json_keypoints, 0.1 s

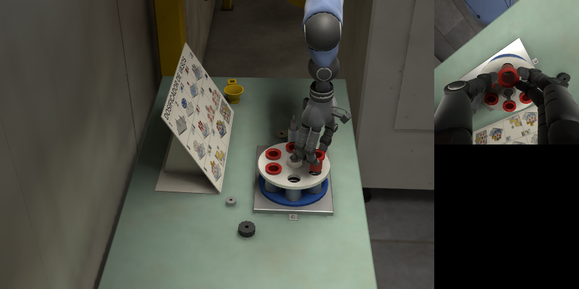R 559 -96 978, -1 -1 -100, 53 85 -1, 34, tips 0 -28 175, 15 29 178, -15 29 177. Base. Camera 567 1258 2009, 15 -79 -60, -99 -17 -3
{"arm": {"points": [559.2, -95.1, 1097.9, 544.2, -118.8, 978.1, 572.9, -72.8, 977.7], "thumb": [0.0, -27.6, 175.1], "index": [15.2, 29.4, 177.6], "middle": [-15.2, 28.9, 177.3]}, "base": [0.0, 0.0, 0.000]}

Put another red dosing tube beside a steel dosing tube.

{"arm": {"points": [559.4, -96.6, 1092.3, 548.6, -113.6, 972.3, 569.5, -80.0, 972.2], "thumb": [0.0, -4.2, 166.3], "index": [15.2, 8.5, 170.7], "middle": [-15.2, 9.1, 171.4]}}
